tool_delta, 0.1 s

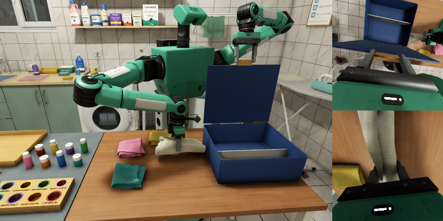R 51 523 804, 0 100 1, 15 1 -99, 46. L 367 138 929, 1 97 -23, -100 0 -5, 70. Base. Camera 1391, 0 39 92, 100 0 0

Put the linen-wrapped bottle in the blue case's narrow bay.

R499503457500500501492 L500500501499500499495 B500500500
